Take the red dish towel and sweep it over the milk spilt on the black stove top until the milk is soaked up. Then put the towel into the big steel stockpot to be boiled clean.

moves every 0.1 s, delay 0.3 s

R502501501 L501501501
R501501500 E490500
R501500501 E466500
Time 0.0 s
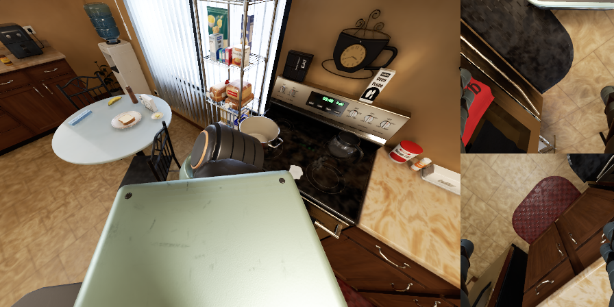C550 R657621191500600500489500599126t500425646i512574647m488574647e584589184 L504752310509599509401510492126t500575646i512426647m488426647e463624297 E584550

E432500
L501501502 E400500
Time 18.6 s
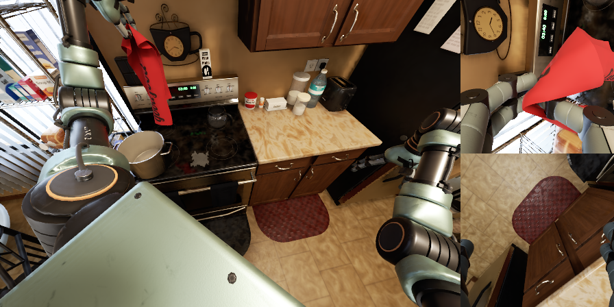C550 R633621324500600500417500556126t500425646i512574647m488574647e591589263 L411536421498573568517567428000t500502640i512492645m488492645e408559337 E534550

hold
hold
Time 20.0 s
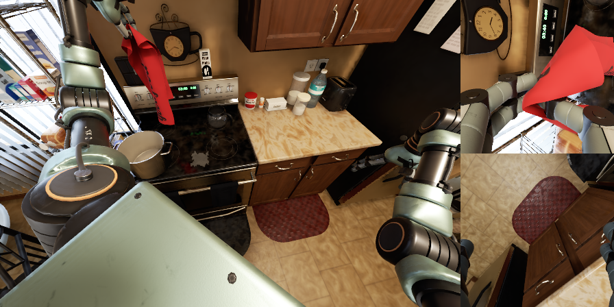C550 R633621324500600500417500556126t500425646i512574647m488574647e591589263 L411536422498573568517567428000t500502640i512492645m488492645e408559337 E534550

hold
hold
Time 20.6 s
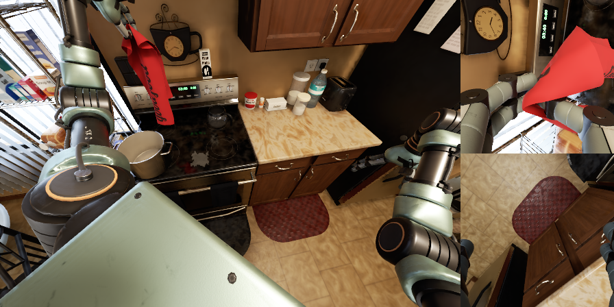C550 R633621324500600500417500556126t500425646i512574647m488574647e591589263 L411536422498573568517567428000t500502640i512492645m488492645e408559337 E534550

hold
hold
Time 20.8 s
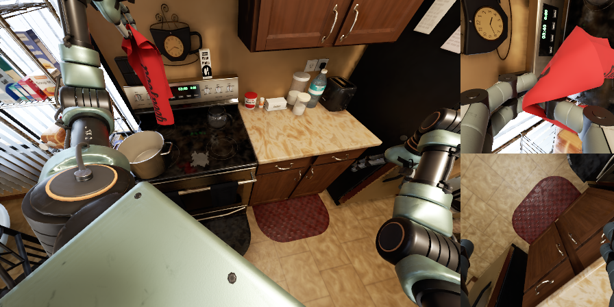C550 R633621324500600500417500556126t500425646i512574647m488574647e591589263 L411536422498573568517567428000t500502640i512492645m488492645e408559337 E534550

hold
hold
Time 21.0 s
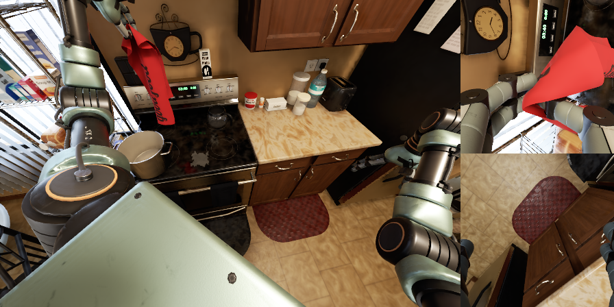C550 R633621324500600500417500556126t500425646i512574647m488574647e591589263 L411536422498573568517567428000t500502640i512492645m488492645e408559337 E534550

hold
hold
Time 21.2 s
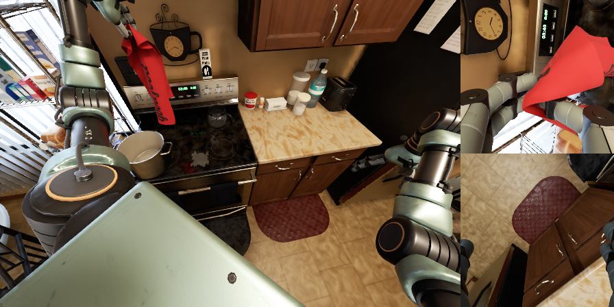C550 R633621324500600500417500556126t500425646i512574647m488574647e591589263 L411536422498573568517567428000t500502640i512492645m488492645e408559337 E534550

hold
hold
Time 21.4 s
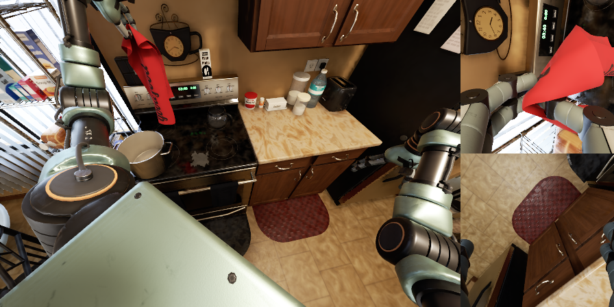C550 R633621324500600500417500556126t500425646i512574647m488574647e591589263 L411536422498573568517567428000t500502640i512492645m488492645e408559337 E534550

hold
hold
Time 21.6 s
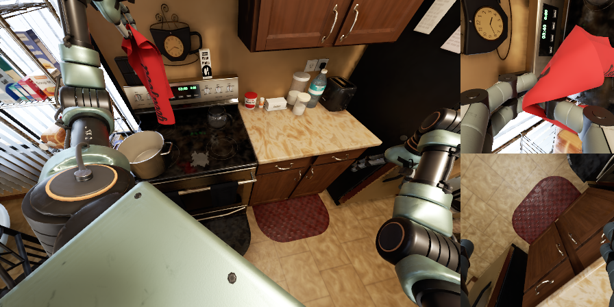C550 R633621324500600500417500556126t500425646i512574647m488574647e591589263 L411536422498573568517567428000t500502640i512492645m488492645e408559337 E534550

L497502501
L492502498
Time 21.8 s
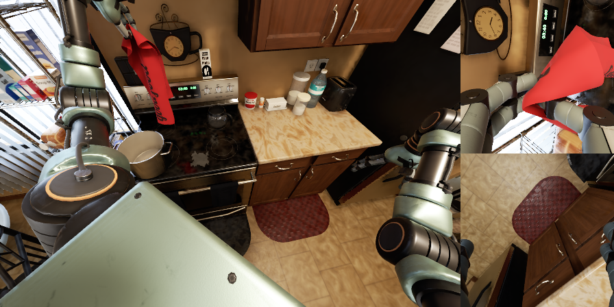C550 R633621324500600500417500556126t500425646i512574647m488574647e591589263 L411536422498573568517567428000t500502640i512492645m488492645e408559337 E534550

L485502493498499501500
L479501489497498501500
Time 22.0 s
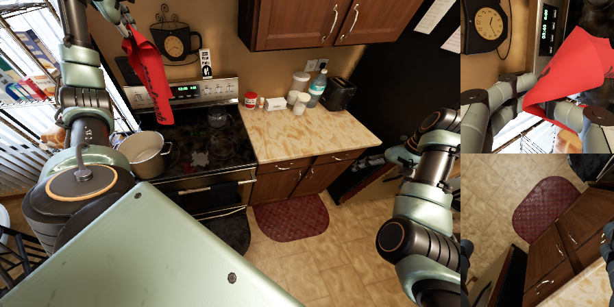C550 R633621324500600500417500556126t500425646i512574647m488574647e591589263 L411536422498573568517567428000t500502640i512492645m488492645e408559337 E534550

L475500485496498501500
L473498480496498502500
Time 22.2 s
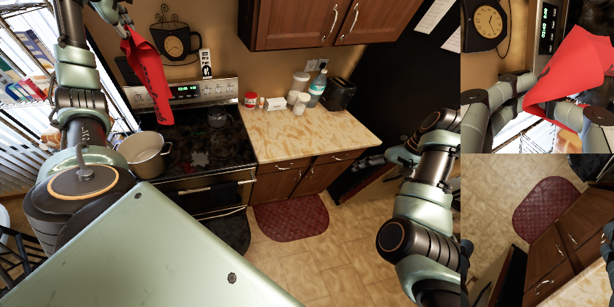C550 R633621324500600500417500556126t500425646i512574647m488574647e591589263 L409537421497573568517567428000t500502640i512492645m488492645e406558336 E534550

L472495477495498502500
L473491474495498502500
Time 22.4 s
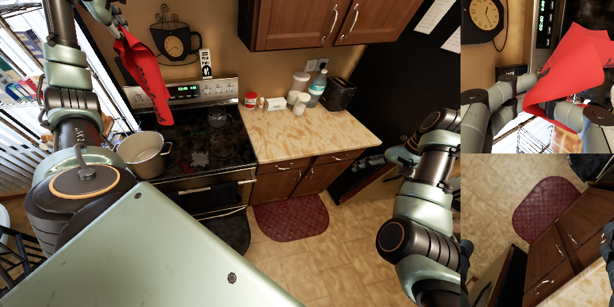C550 R633621324500600500417500556126t500425646i512574647m488574647e591589263 L405537418496575567518566427000t500502640i512492645m488492645e403557333 E534550

L476489473495498503500e476475471
L480486472495498504500e478472469
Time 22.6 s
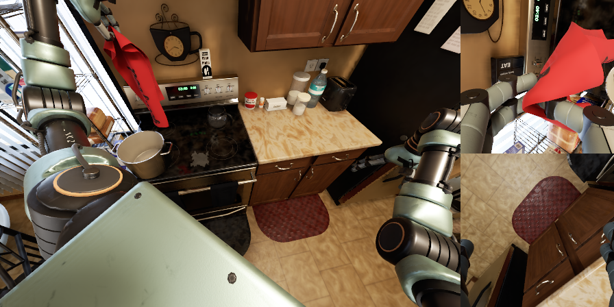C550 R633621324500600500417500556126t500425646i512574647m488574647e591589263 L398536412493577564518564425000t500502640i512492645m488492645e397554328 E534550

L484483472495498503500e483470470
L489483474495498503500
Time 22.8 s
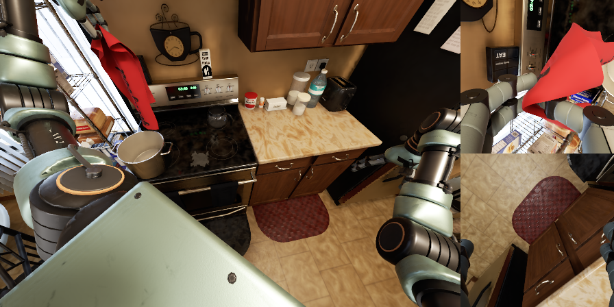C550 R633621324500600500417500556126t500425646i512574647m488574647e591589263 L393534406491579561518561423000t500502640i512492645m488492645e392550323 E534550

L493484477495498503500
L496485481496498503500
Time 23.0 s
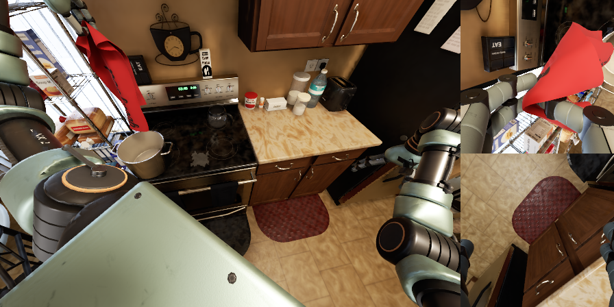C550 R633621324500600500417500556126t500425646i512574647m488574647e591589263 L389530399488581558518559421000t500502640i512492645m488492645e388544317 E534550

L498486485497499502500
L499490489497500501500
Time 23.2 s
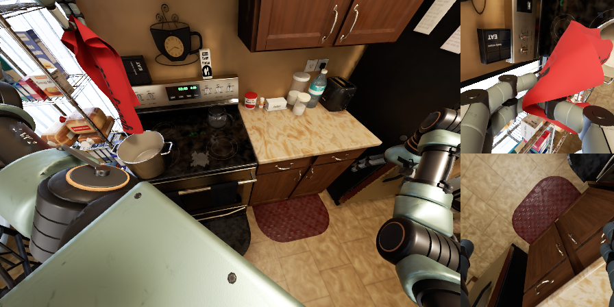C550 R633621324500600500417500556126t500425646i512574647m488574647e591589264 L387527394485582555517557419000t500502640i512492645m488492645e385538311 E534550

L500494494498500501500
L500498499
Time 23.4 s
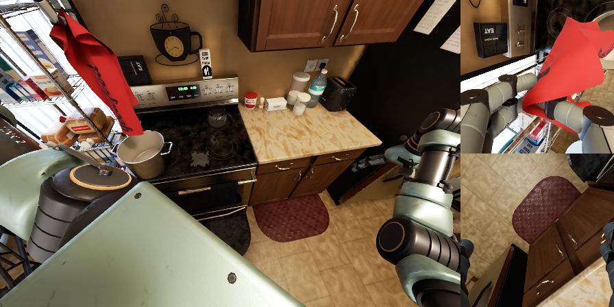C550 R633621324500600500417500556126t500425646i512574647m488574647e591589264 L386523389482583552517555418000t500502640i512492645m488492645e384533307 E534550

hold
hold
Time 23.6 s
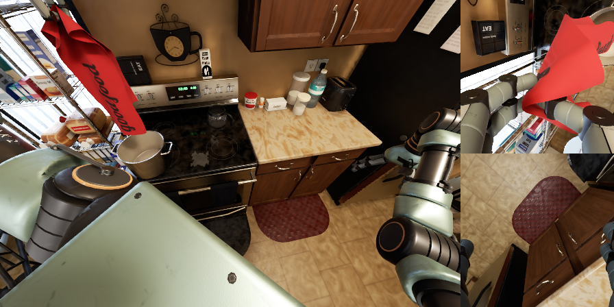C550 R633621324500600500417500556126t500425646i512574647m488574647e591589264 L386521387482584551517554417000t500502640i512492645m488492645e383529304 E534550

hold
hold
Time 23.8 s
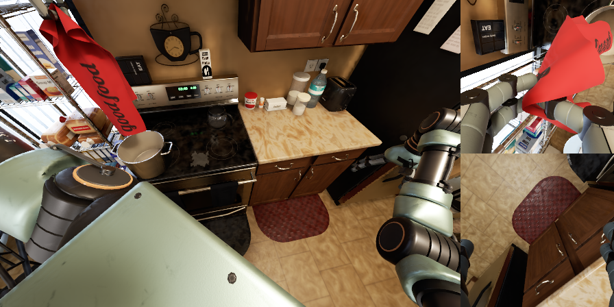C550 R633621324500600500417500556126t500425646i512574647m488574647e591589264 L386521386481584551517553417000t500502640i512492645m488492645e384528303 E534550

hold
hold
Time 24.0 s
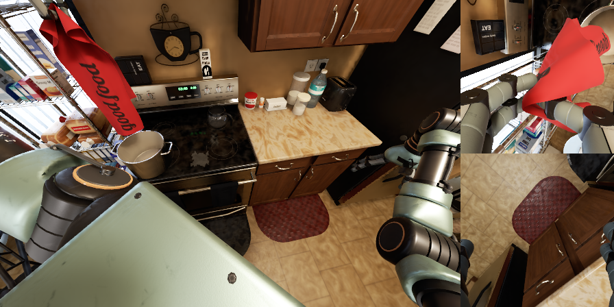C550 R633621324500600500417500556126t500425646i512574647m488574647e591589264 L386521386481584551517553417000t500502640i512492645m488492645e384528303 E534550

hold
hold
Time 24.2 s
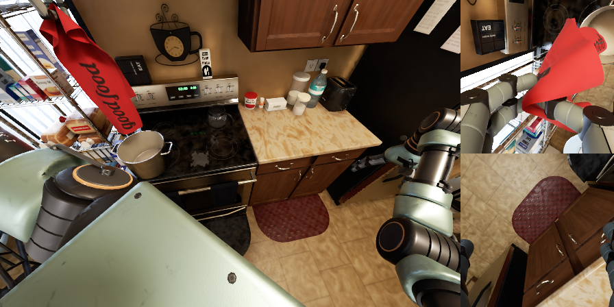C550 R633621324500600500417500556126t500425646i512574647m488574647e591589264 L386521386481584551517553417000t500502640i512492645m488492645e384528303 E534550

hold
hold
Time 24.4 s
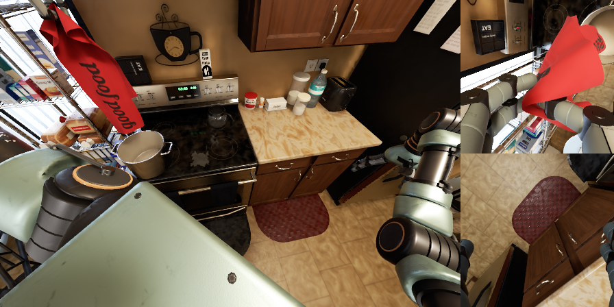C550 R633621324500600500417500556126t500425646i512574647m488574647e591589264 L386521386481584551517553417000t500502640i512492645m488492645e384528303 E534550

hold
hold
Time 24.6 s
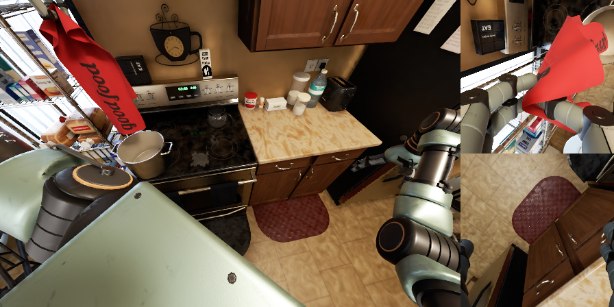C550 R633621324500600500417500556126t500425646i512574647m488574647e591589264 L386521386481584551517553417000t500502640i512492645m488492645e384528303 E534550

hold
hold
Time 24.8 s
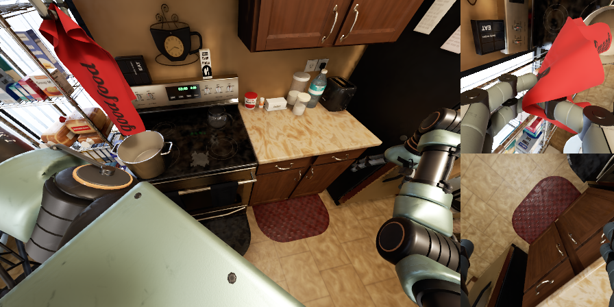C550 R633621324500600500417500556126t500425646i512574647m488574647e591589264 L386521386481584551517553417000t500502640i512492645m488492645e384528303 E534550

hold
hold
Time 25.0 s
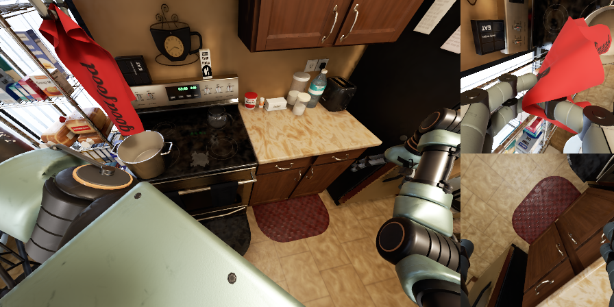C550 R633621324500600500417500556126t500425646i512574647m488574647e591589264 L386521386481584551517554417000t500502640i512492645m488492645e384528303 E534550

hold
hold
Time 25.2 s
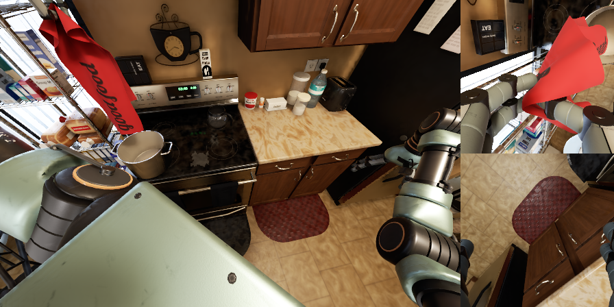C550 R633621324500600500417500556126t500425646i512574647m488574647e591589264 L386521386481584551517554417000t500502640i512492645m488492645e384528303 E534550

hold
hold
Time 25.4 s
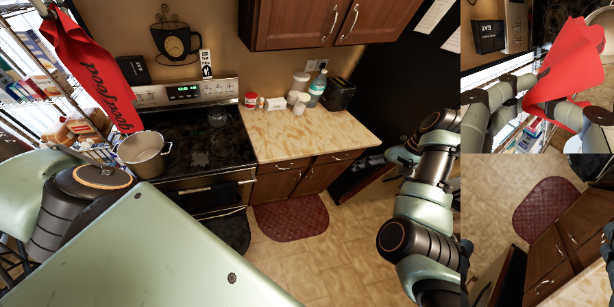C550 R633621324500600500417500556126t500425646i512574647m488574647e591589264 L386521386481584551517553417000t500502640i512492645m488492645e384528303 E534550

hold
hold
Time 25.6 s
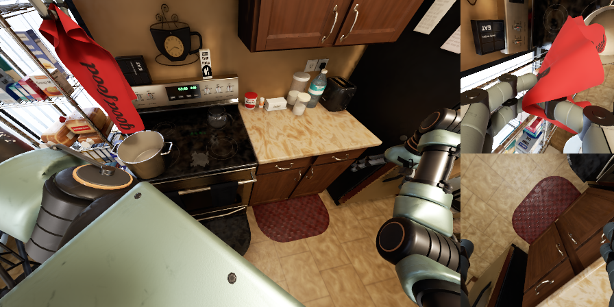C550 R633621324500600500417500556126t500425646i512574647m488574647e591589264 L386521386481584551517553417000t500502640i512492645m488492645e384528303 E534550

hold
hold
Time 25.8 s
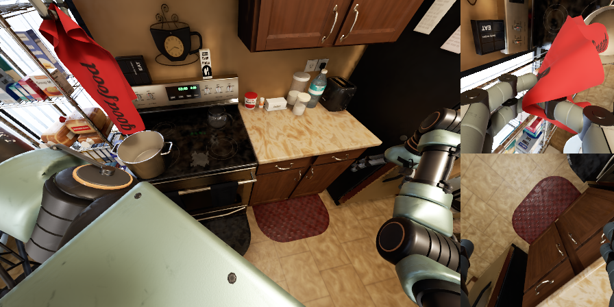C550 R633621324500600500417500556126t500425646i512574647m488574647e591589264 L386521386481584551517553417000t500502640i512492645m488492645e384528303 E534550

hold
hold
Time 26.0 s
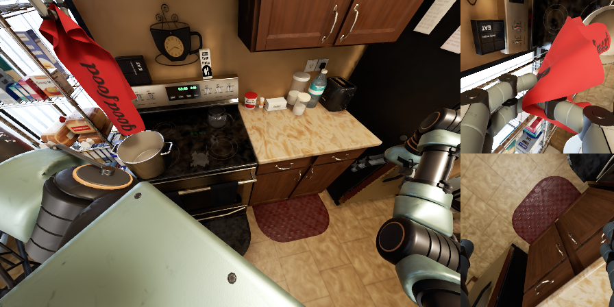C550 R633621324500600500417500556126t500425646i512574647m488574647e591589264 L386521386481584551517553417000t500502640i512492645m488492645e384528303 E534550

hold
hold
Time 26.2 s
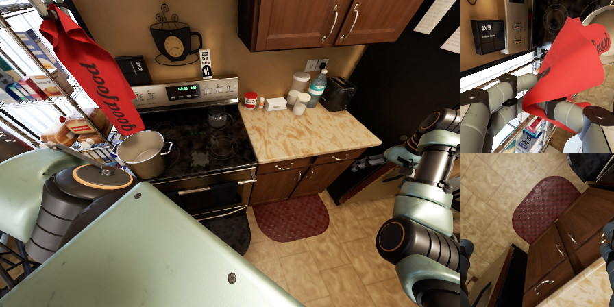C550 R633621324500600500417500556126t500425646i512574647m488574647e591589264 L386521386481584551517553417000t500502640i512492645m488492645e384528303 E534550

hold
hold
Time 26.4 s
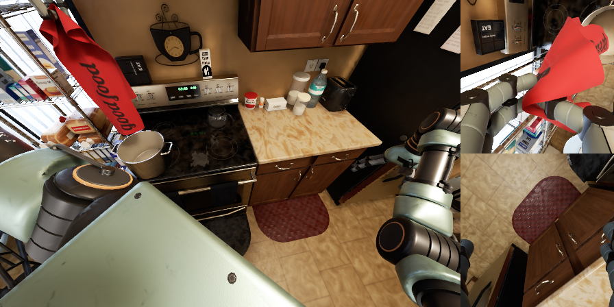C550 R633621324500600500417500556126t500425646i512574647m488574647e591589264 L386521386481584551517553417000t500502640i512492645m488492645e384528303 E534550

hold
hold
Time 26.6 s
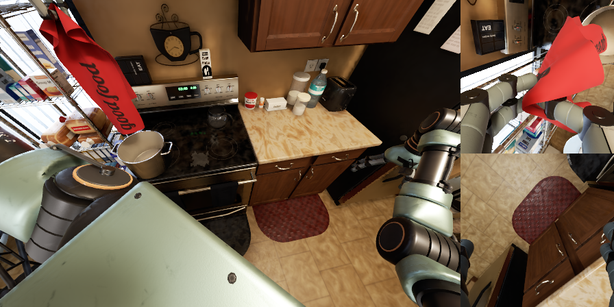C550 R633621324500600500417500556126t500425646i512574647m488574647e591589264 L386521386481584551517554417000t500502640i512492645m488492645e384528303 E534550

hold
hold
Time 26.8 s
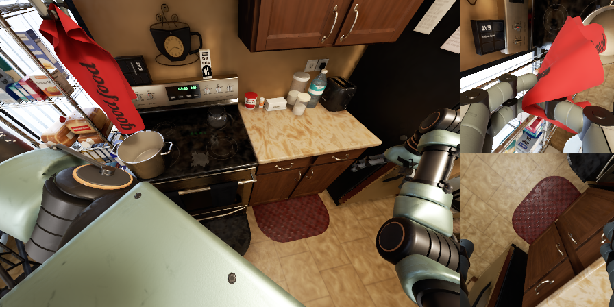C550 R633621324500600500417500556126t500425646i512574647m488574647e591589264 L386521386481584551517554417000t500502640i512492645m488492645e384528303 E534550

hold
hold
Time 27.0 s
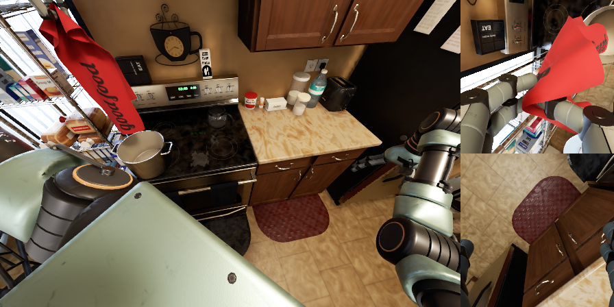C550 R633621324500600500417500556126t500425646i512574647m488574647e591589264 L386521386481584551517554417000t500502640i512492645m488492645e384528303 E534550

hold
L499507503496499500500
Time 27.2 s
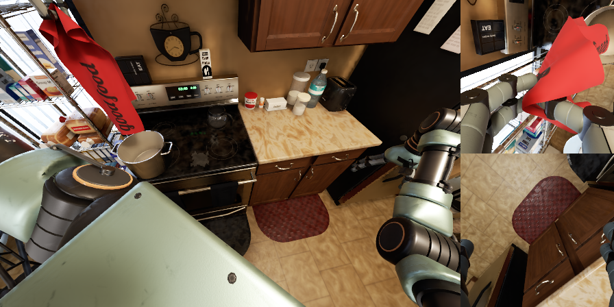C550 R633621324500600500417500556126t500425646i512574647m488574647e591589264 L386521386481584551517554417000t500502640i512492645m488492645e384528303 E534550

L499513504493498500500
L499518505490497499500
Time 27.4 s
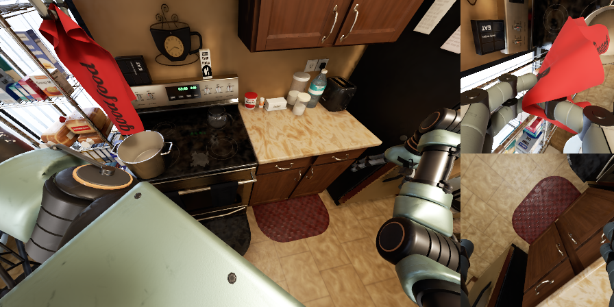C550 R633621324500600500417500556126t500425646i512574647m488574647e591589264 L386521386481584551517554417000t500502640i512492645m488492645e384528303 E534550

L499521506487497499500
L498523507486498499500
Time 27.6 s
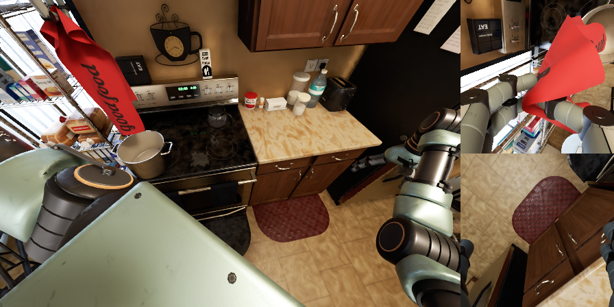C550 R633621324500600500417500556126t500425646i512574647m488574647e591589264 L386522386481586547518550415000t500502640i512492645m488492645e384527303 E534550

L498523506487498499500
L498524506487497500500
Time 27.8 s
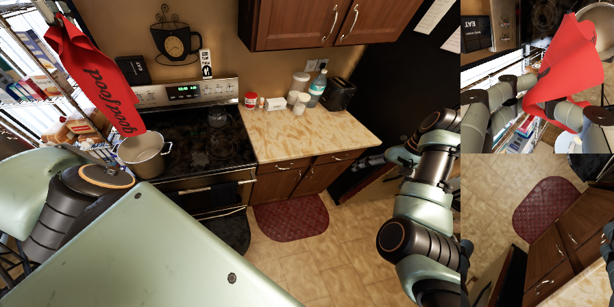C550 R633621324500600500417500556126t500425646i512574647m488574647e591589264 L386527386481590540520543412000t500502640i512492645m488492645e385526304 E534550

L498526506486497500500
L499529507486498500500
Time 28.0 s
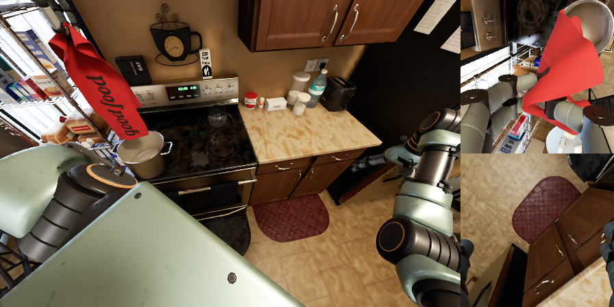C550 R633621324500600500417500556126t500425646i512574647m488574647e591589264 L385530387481593532521536409000t500501640i512492645m488492645e387522305 E534550

L499534507485498501500
L500539507485499501500
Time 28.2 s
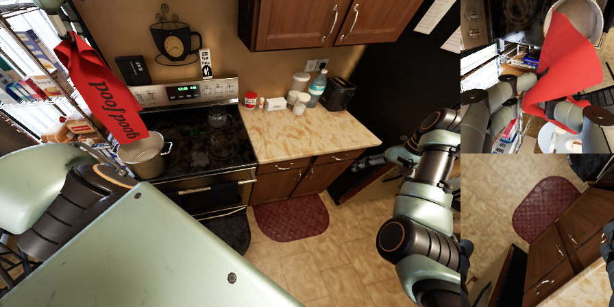C550 R633621324500600500417500556126t500425646i512574647m488574647e591589264 L385537387480596520524525406000t500501640i512492645m488492645e389520308 E534550

L501544506485499502500
L501547505485500503500
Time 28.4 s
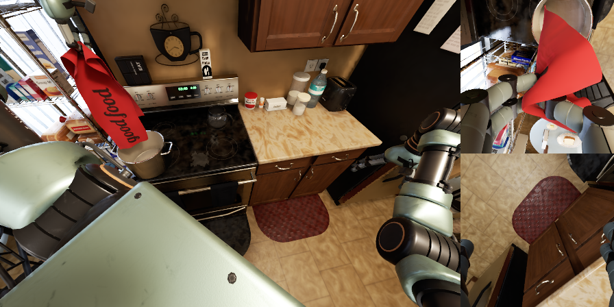C550 R633621324500600500417500556126t500425646i512574647m488574647e591589264 L385543388480597510525515404000t500501640i512492645m488492645e392519311 E534550

L500548502485500504500
L500550499485500505500
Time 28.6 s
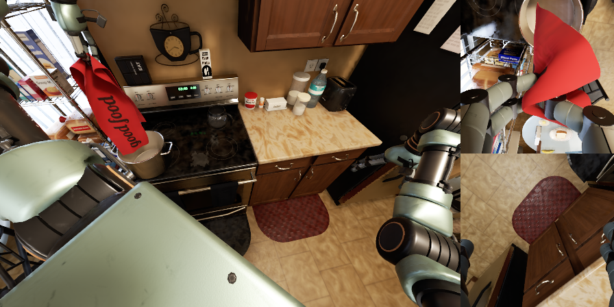C550 R633621324500600500417500556126t500425646i512574647m488574647e591589264 L385552388479598498526504403000t500501640i512492645m488492645e394519314 E534550

L499549497486500506500i500523487
L499551495487500506500
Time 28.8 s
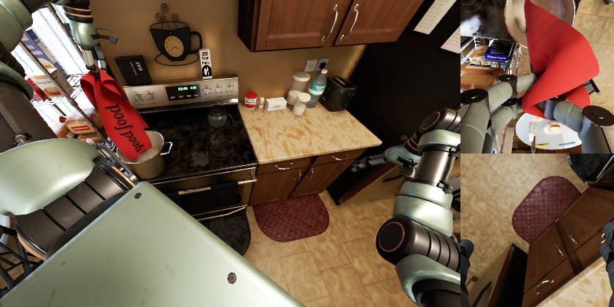C550 R633621324500600500417500556126t500425646i512574647m488574647e591589263 L385559388477597490526496403000t500501640i512492645m488492645e397521318 E534550

L499551496489500505500
L499551497492500504500
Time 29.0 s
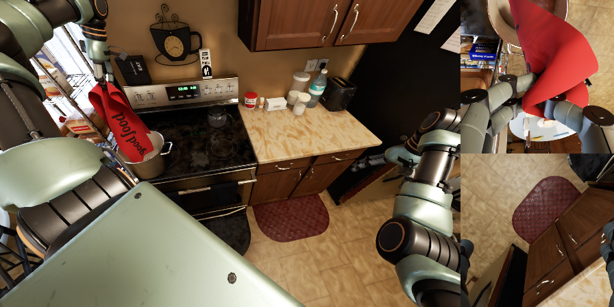C550 R633621324500600500417500556126t500425646i512574647m488574647e591589263 L385570387473594479526486404000t500501640i512492645m488492645e398523322 E534550

L499552499496499502500
L500552500
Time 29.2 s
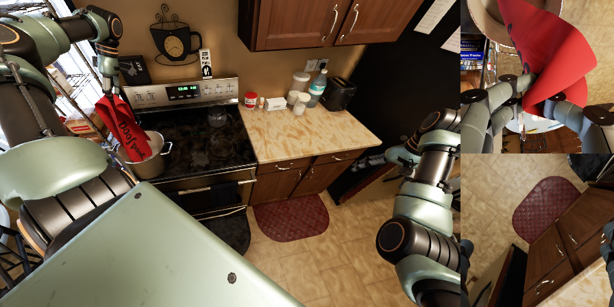C550 R633621324500600500417500556126t500425646i512574647m488574647e591589263 L385583385468589468527477407000t500501640i512492645m488492645e400526325 E534550

L499551500500500500500
L499552501500501500500
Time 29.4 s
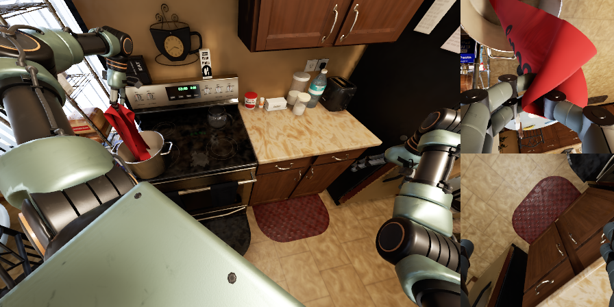C550 R633621324500600500417500556126t500425646i512574647m488574647e591589263 L384594384466587464528472408000t500501640i512492645m488492645e401529328 E534550

L500552502501501499500
L501552503503502499500
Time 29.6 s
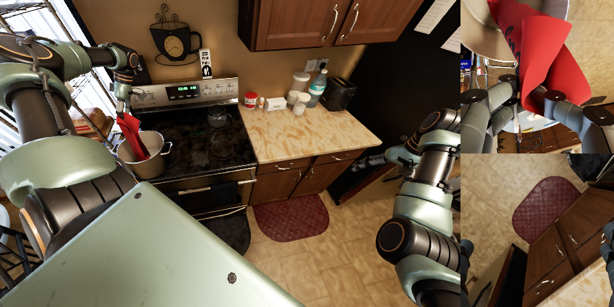C550 R633621324500600500417500556126t500425646i512574647m488574647e591589263 L384604383466587463529472408000t500501640i512492645m488492645e402532329 E534550

L500551503504502498500
L500551502505503496500
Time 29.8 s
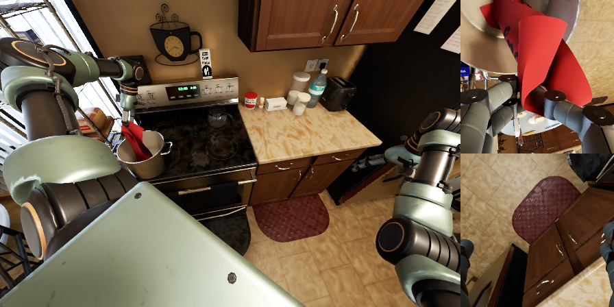C550 R633621324500600500417500556126t500425646i512574647m488574647e591589263 L384615383466586463528472408000t500501640i512492645m488492645e403535331 E534550

L500551501507503495500
L500547499508504494500
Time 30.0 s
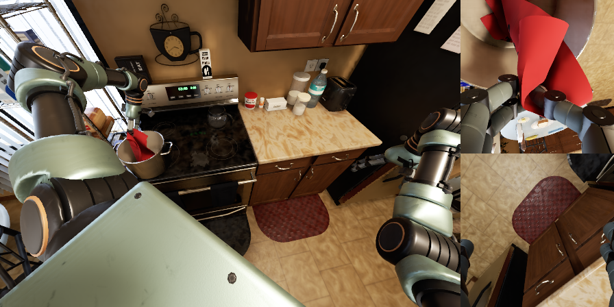C550 R633621324500600500417500556126t500425646i512574647m488574647e591589263 L384626382466587466527474407000t500501640i512492645m488492645e405538333 E534550

L500542499509504493500
L500534500508503493500
